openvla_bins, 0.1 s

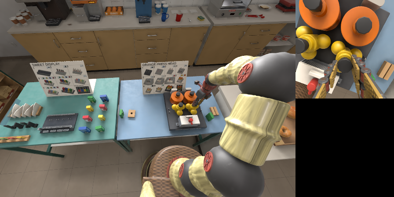R 373 37 874, 0 54 84, 87 -42 27, 33. Base. Camera 926, 0 -53 -85

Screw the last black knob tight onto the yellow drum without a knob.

128 128 128 128 149 162 48 128 128 128
